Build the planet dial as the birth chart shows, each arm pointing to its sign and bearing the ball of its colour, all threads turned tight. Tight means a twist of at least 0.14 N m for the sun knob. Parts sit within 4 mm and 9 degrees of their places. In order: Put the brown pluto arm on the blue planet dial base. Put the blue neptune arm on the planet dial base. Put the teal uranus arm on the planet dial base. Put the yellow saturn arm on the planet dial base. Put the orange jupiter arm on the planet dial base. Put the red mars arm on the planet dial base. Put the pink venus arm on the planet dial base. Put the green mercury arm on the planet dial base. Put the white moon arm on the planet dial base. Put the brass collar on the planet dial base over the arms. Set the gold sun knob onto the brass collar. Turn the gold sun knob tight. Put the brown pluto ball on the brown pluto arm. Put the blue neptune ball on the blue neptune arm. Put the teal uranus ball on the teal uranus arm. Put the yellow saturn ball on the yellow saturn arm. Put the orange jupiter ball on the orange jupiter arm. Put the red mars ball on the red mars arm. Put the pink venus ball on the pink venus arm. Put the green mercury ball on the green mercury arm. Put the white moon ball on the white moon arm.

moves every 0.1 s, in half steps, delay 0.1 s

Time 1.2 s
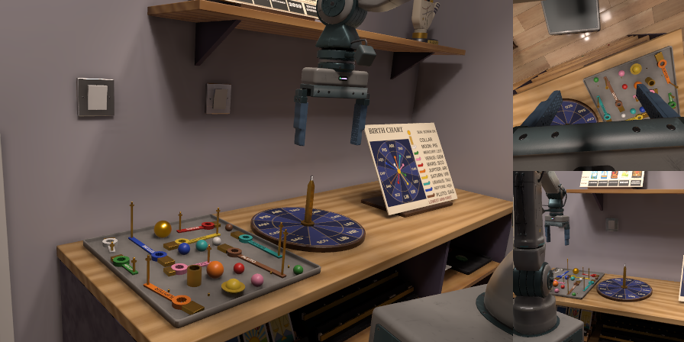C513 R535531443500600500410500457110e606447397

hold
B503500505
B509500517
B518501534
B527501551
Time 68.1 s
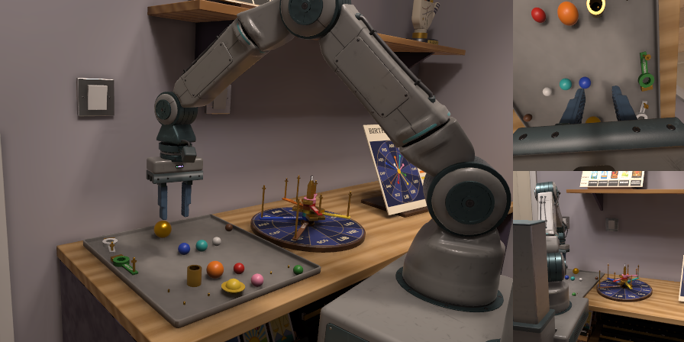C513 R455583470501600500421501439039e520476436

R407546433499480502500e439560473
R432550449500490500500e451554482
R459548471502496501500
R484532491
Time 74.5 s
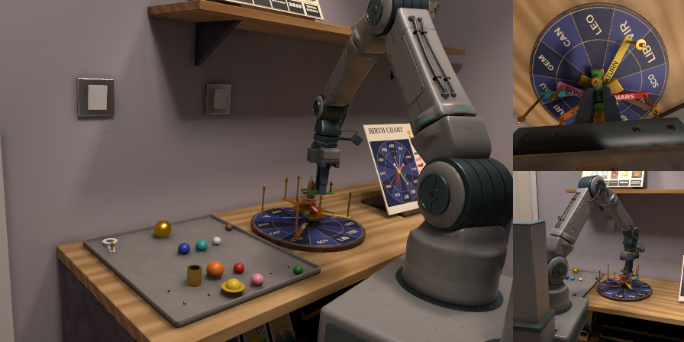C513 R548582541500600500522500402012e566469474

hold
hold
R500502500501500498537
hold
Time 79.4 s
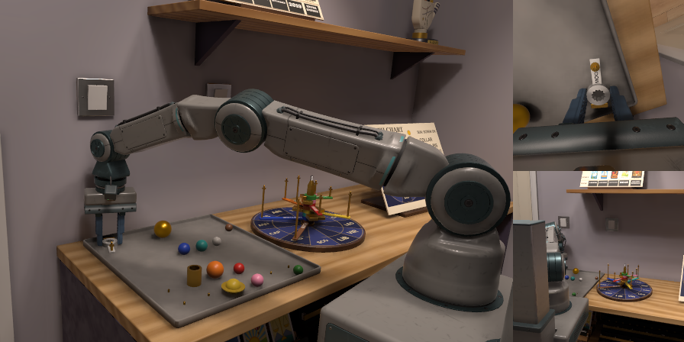C513 R420605487496600504409498458032e498522447

R500500500500500500490
R502500501500500500490
hold
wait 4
R503472502
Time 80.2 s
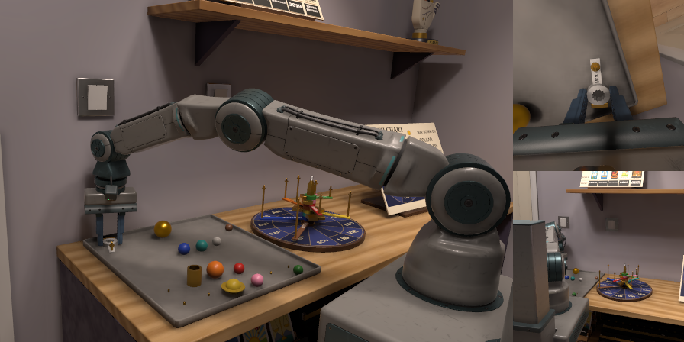C513 R420605487496600503409498458032e498522447

R509442505500504500500
R528410511500516500500e518426485
R553402520498530499500
R577404531497548501500
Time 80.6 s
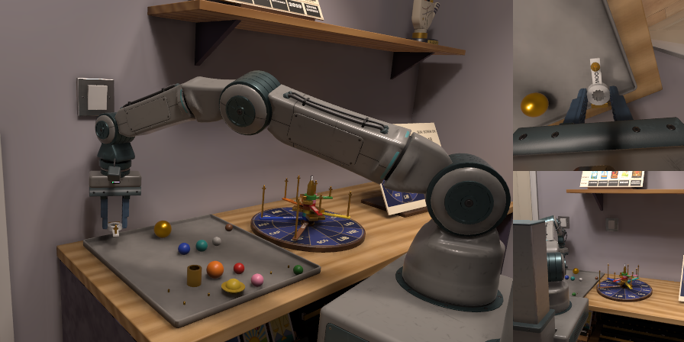C513 R425590489497600504405498468032e502508445

R594416541496562500500
R607432546497570498500
R612444546497572498500
R614454547496574498500
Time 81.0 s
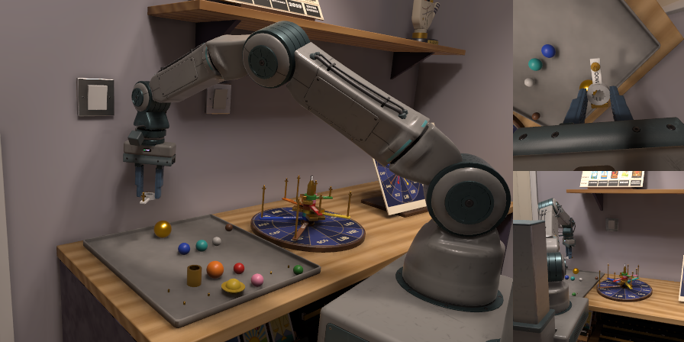C513 R446575498498600503401498515032e512488443

R617460549496574498500
R617468549497574496500
R618472547499574497500
R619476550499574497500e531466497
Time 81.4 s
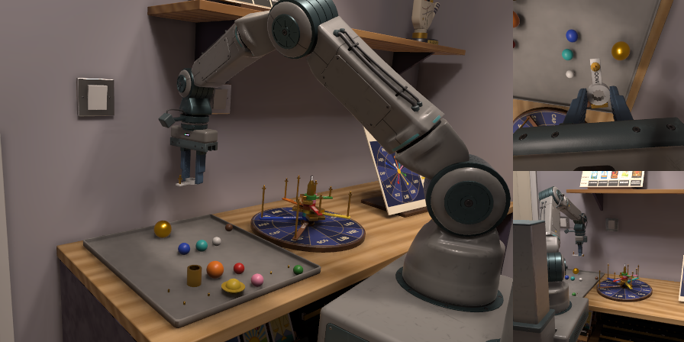C513 R470568508500600501423499564032e521477443

R621478551499574497500
R621482551497574496500
R621486551499572497500
R621488551499572497500
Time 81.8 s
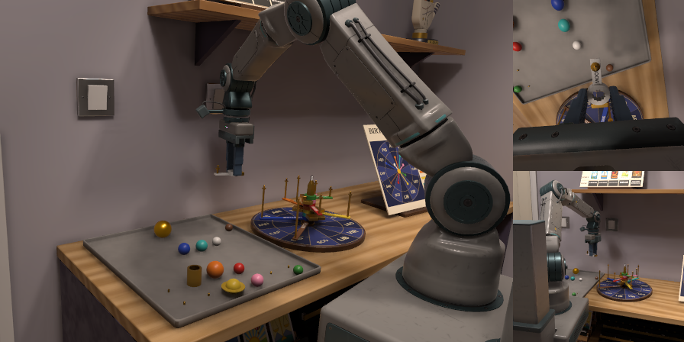C513 R495564519502600500466501594032e528472444

R621492551500572496500
R622494552500570496500
R621498551500564496500
R621500551501548498500
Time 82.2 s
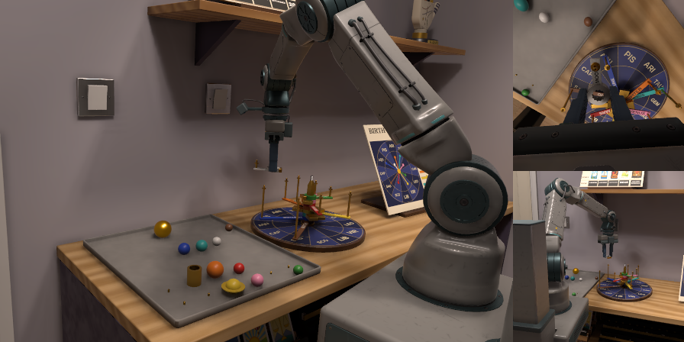C513 R520563530504600499515501599032e532471450

R616504550501532498500
R594508541501516498500
R567512528501506498500
R533510514
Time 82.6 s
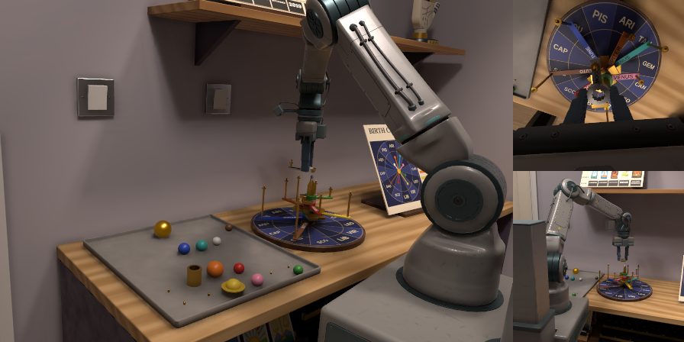C513 R540564538504600498530500595032e536472458

hold
hold
hold
hold
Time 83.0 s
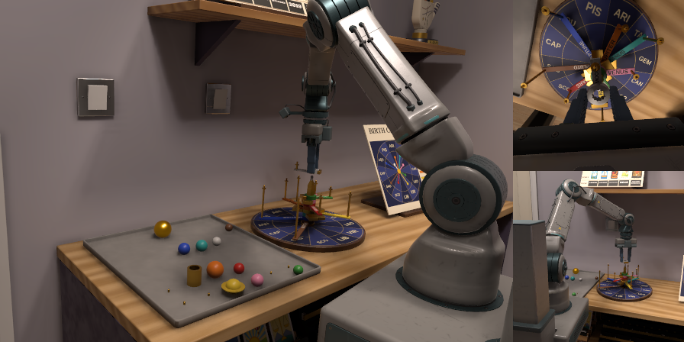C513 R542565539505600499530500595032e536472458

R500512500
R498528499
R500538500
R500540500e487518511
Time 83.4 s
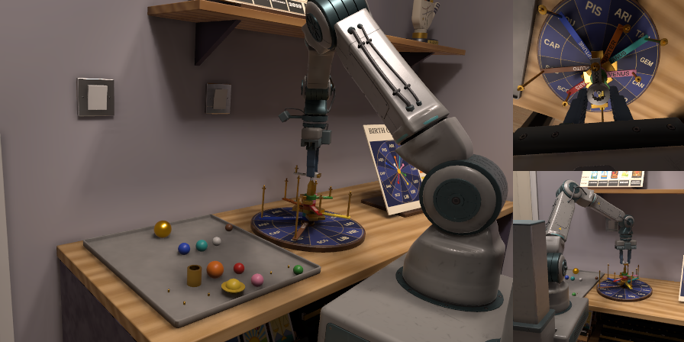C513 R541569539505600499530500595032e535474460

R500544500e486520513
R500548500e488520514
R500542500e491518516
R500532500
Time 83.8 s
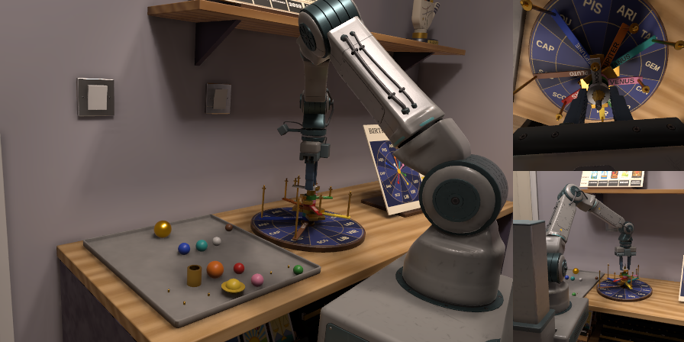C513 R542579539505600499530500595032e533478463

R500518500
hold
hold
hold
R500502500500500500515
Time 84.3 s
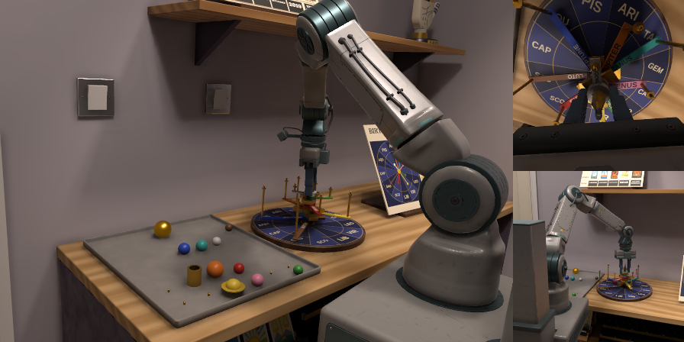C513 R542581539505600499530500595032e533478463

hold
hold
hold
hold
hold
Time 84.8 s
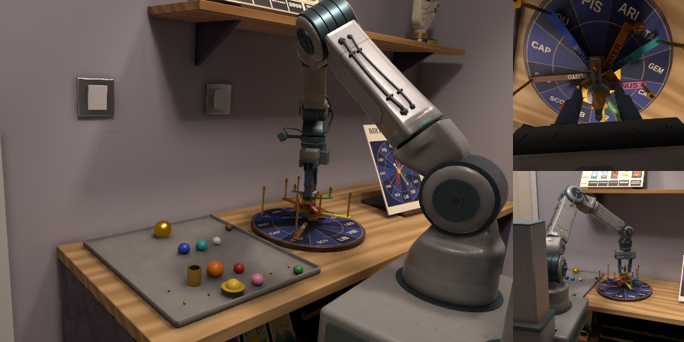C513 R542581539505600499530500595047e533479463

R500472500
R499442497
R492412489
R484402475
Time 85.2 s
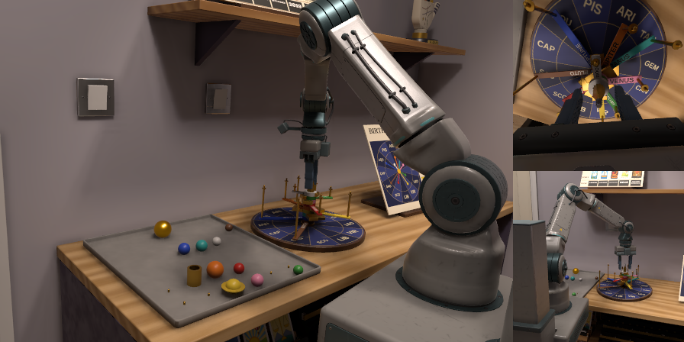C513 R541571538505600499530499595047e535474459

R462418445499496502500
R442446415497494501500
R428472399497490501500
R425484397500488500500
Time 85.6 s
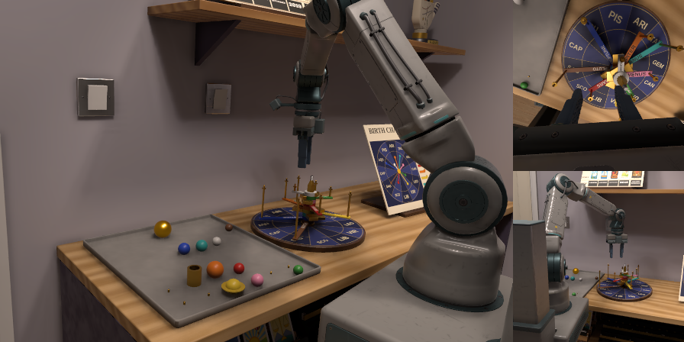C513 R530558523504600499526500597047e537464444

R427494396499486502500
R426498395499486502500e511476426
R426504395499486502500
R425508397499486502500
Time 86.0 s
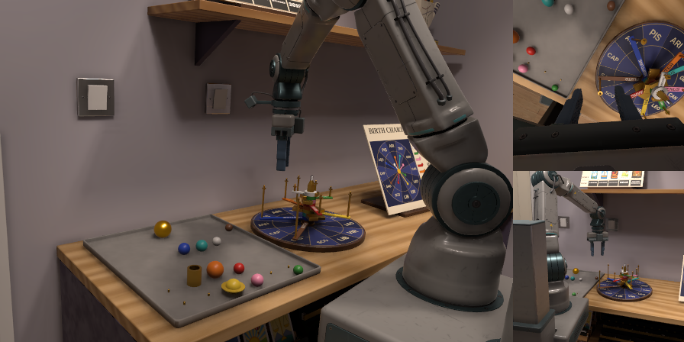C513 R515557502503600500516500599047e540459428

R427514396499486502500
R426518398499486502500
R426524398499486502500
R428530399499486502500
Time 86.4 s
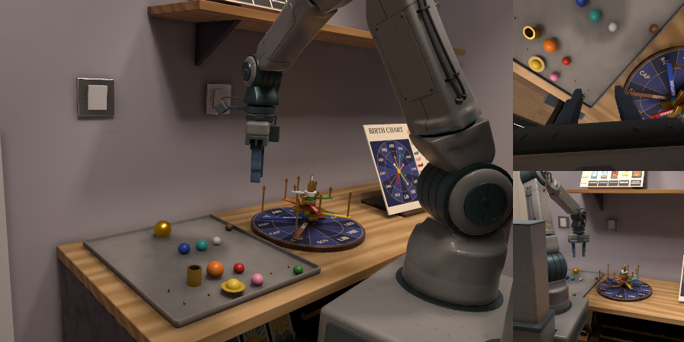C513 R500561480502600500506500600047e542457417

R429540401499486502500
R428546403501486503500
R431556405501486503500
R437568411499488502500
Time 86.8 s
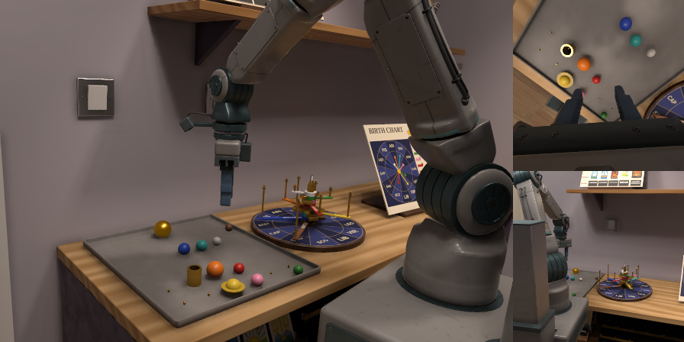C513 R486570460500600500496500600047e537460409

R447584427499490502500
R458594445
R475586466500496500500
R488566484
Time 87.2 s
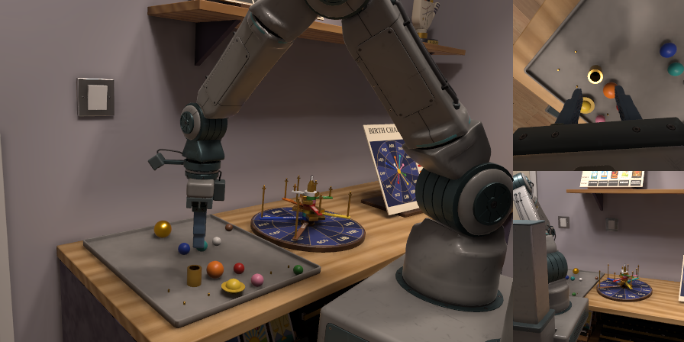C513 R477588447501600500491500600047e525469405

R496536495
hold
hold
hold
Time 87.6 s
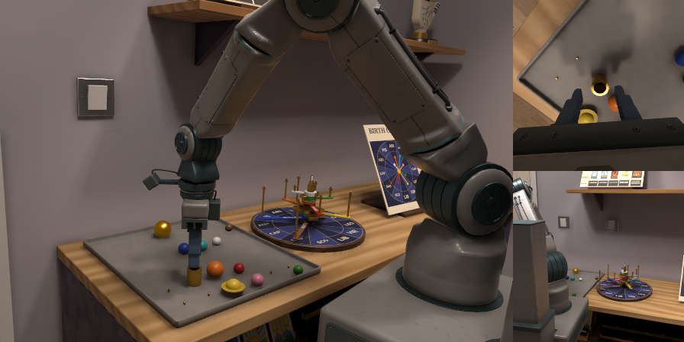C513 R476593447500600500491500600047e523472405

R500500500
hold
R500510500500500500496
R498530504
R497542505
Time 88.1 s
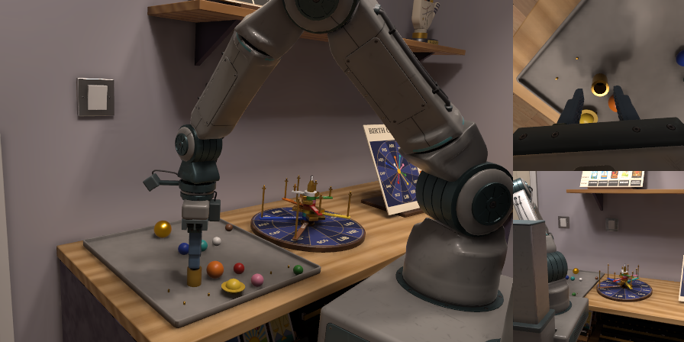C513 R476596447500600500491500600043e521473406

R498540504
R500526500
R500512500
hold
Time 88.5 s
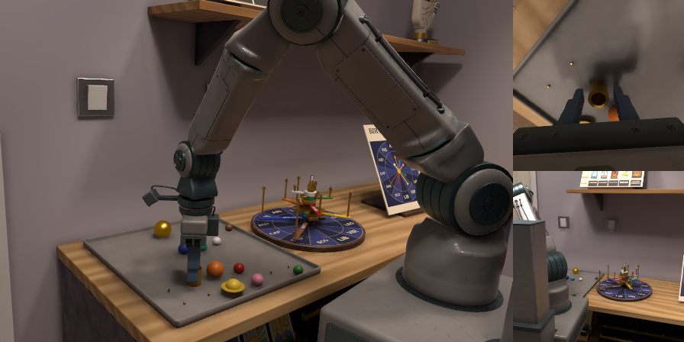C513 R476602447501600500491500600043e518476407

hold
hold
R500500500500500500460
R502500501500500500460
R502500501500500500460
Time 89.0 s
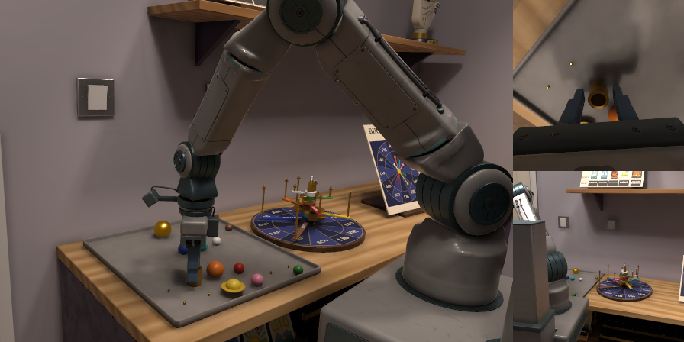C513 R476602447500600500491500600028e518476407

hold
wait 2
R502474501
R506444506e530472487
R516414520e548456492
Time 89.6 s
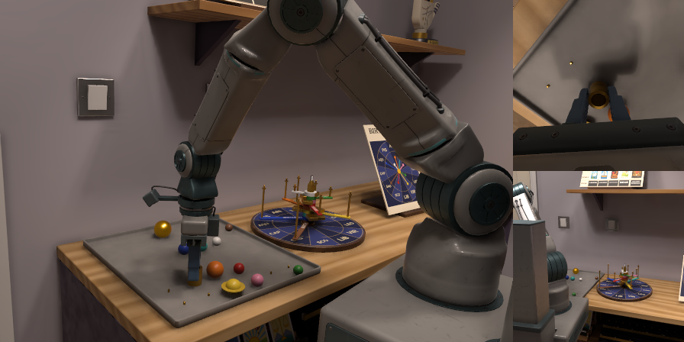C513 R476598447500600500491500600028e521473406

R529400539e559448505
R544402561e562448520
R556414577e557456529
R564432586500500500500
